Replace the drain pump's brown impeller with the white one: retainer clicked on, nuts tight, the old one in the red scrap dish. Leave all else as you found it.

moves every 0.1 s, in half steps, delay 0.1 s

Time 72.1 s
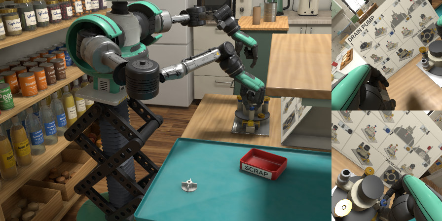C523 R568616529500600500596500472004t515532624i516559624m506544567r490540559l479540554e479571479 L575596584500600500409500542018t515477624i515430625m506456575r490460566l479461559e533559678

R498450500m500500497r500501498l500501498 L512522439500538500500
R488448497 L511520441498538500500
R458462481t502508498m500501498r499501499l500501499 L511518441498536498500
R426482464t502506499i501494498l500501499e437486454 L512514439498536498500
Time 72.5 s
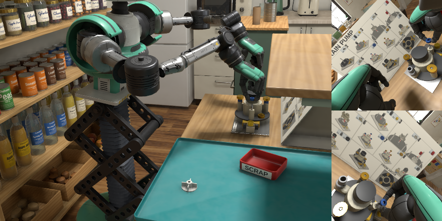C523 R565606527501600500596499472004t515533623i516559625m506544564r490541557l478541552e477567477 L577601572500600500424500565018t515477624i515430625m506456575r490460566l479461559e537562670

R407510454t501505499i501495499r499502499 L512512437500538500500
R407534454t500507498i501494498 L512508437500538500500e518500450
R414556459t500508498i501493498 L512504437498536500500
R422568464i501492498 L514500437498536498500
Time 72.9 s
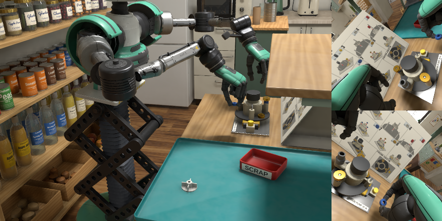C523 R546612518501600500596499472004t515533624i516559625m506545563r490543556l478542551e458568467 L580602559500600500444500583018t515477624i515430625m506456575r490460566l479461559e541563660

R428576467t501506498i501494498 L514500437500536500500
R434576467500500502500t500503500i500496499r500500501 L512500439500536500500
R453572476t500502500i500497499m500499502r500499502l501499502 L509502447498536500500
R473564487m500499503r500499503 L509506457498536498500
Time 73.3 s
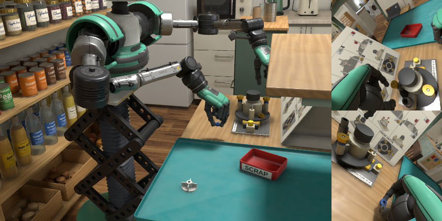C523 R533627512500600500596500472005t515532624i516559625m507545563r490543557l478541552e443571464 L582603546499600500467500595018t515477624i515430625m506456575r490460566l479461559e543564647

R489550495t500504499m500499503l501499502 L508522469500532498500
R496532500m500500503 L505534478500526500500
R500516500 L503526490498516500500
Rt501505499i501496499r500500501l500500501 L500510498
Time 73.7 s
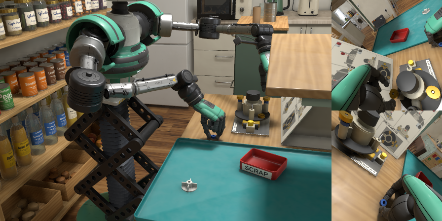C523 R532634511500600500596500472005t515532624i516560625m507544567r490542559l479541554e442572464 L583608541500600500486500599018t515477624i515430625m506456575r490460566l479461559e543567639

Rt501506499i501495499
Rt501507498i501494498m500500499r500500499l500500499
Rt502508498i501493498m500500498r500500498
Rt502509498i501492498m500500497r500501497l500501498
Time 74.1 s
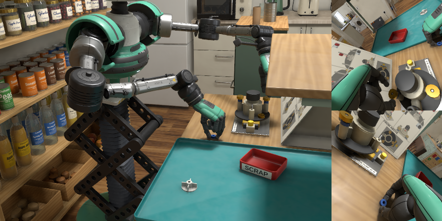C523 R532634511500600500596500472002t515533624i516556624m507544566r490542559l478541553e442573464 L583608541500600500486500599018t515477624i515430625m506456575r490460566l479461559e543568640

Rt501503499i500499500m500500499r500500499l500501500 L513504492t500497500i500502500
R500504500500502500500t499495501i499506501m500500502r500500502l500500501 L533512478502500500500t501492499i501507499m500500498r500500498l500499499
Rt499493501i499507501m500500502r500500502 L540520473502502500500t500497500i500502500m500500499r500500499l500499500
R500504500500502500500t499493501i499507501r500500501 L531526480t500501500i499499500r500500501l500500501
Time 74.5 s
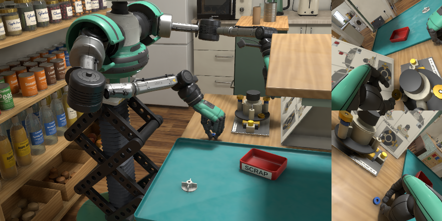C523 R532634511500600500596500471000t515536623i516556624m507544567r490542559l478541554e442573464 L588610538500600500487500599011t516471624i516434625m506456573r490460565l479461559e543568632

Rt499492501i499506501 L515522492m500500501r500500501
Rt499492501i499506501
R498494502t500485502i499514502m500500502r500500502l500500502 L490500503
R498476500500498502500t500484501i499517501m500501503 L467498508e504496535
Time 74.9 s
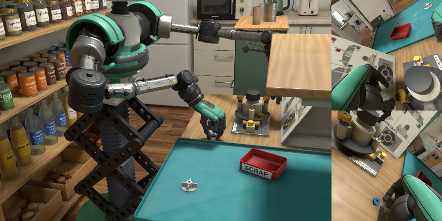C523 R532634511500600500596500471011t515528624i516564625m507544567r490542560l478541554e442573464 L590613537500600500487500599015t515474624i515432625m506456574r490460566l478461560e542569631

R500452496500496500500t500489501m499501504 L451500504
R501430488t500498500i500503500m499499505r500500502l500500502 L443500489
R503430464t500503500i500498500m500499504 L446500497t507499501
R507444426i500497500m500500502r500500502 L459498535t511493500
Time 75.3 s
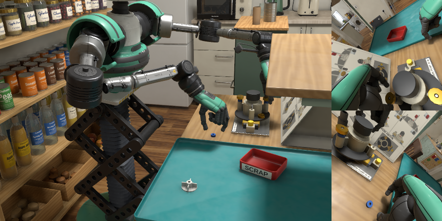C523 R533622508500600500596500472025t515519624i515574625m506543573r490542562l478541557e440568463 L580613538500600500487500599022t511482625i515432625m506456574r490460566l478461560e543569637

R513462399m500500501r500500502l501500501 L496498550t507491499
R516472391e462470495 L531500528t501498500
R516474391r500499501e470476498 L551502508t498500500
R516476391r500499501l500499501 L559502515
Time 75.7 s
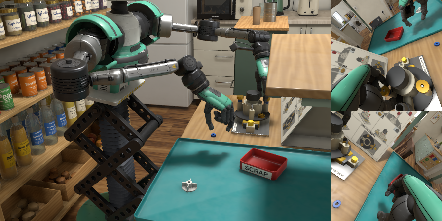C523 R535615486500600500596500472022t515521624i515573625m506543574r490542564l478541558e432563462 L583613543500600500488500599017t516474624i515428626m506456574r490460566l478461560e543570641

R512480407 L550500502i500505499
R509484431500500500500r500499501 L529500461
R505488456l501500501 L499498443i500501500
R501496478 L470498470
